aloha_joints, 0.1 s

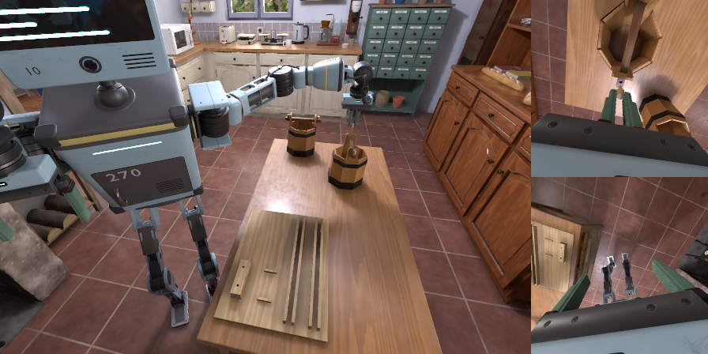R joints 127 27 -67 103 -70 115 -98, 417 -113 1184, 0 0 -100, 0 -100 0, 110. L joints 99 122 -76 59 -84 95 90, 32 834 1037, 0 1 -100, -49 -87 -1, 12. Torso joints 435. Base. Camera 836 159 1510, -75 26 -61, 34 94 -2
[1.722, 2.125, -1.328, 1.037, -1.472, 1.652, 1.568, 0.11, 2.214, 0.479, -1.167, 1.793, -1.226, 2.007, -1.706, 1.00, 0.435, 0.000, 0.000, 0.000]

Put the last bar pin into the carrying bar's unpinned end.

[1.728, 2.126, -1.342, 1.045, -1.471, 1.643, 1.573, 0.00, 2.214, 0.479, -1.167, 1.792, -1.226, 2.007, -1.706, 1.00, 0.435, 0.000, 0.000, 0.000]
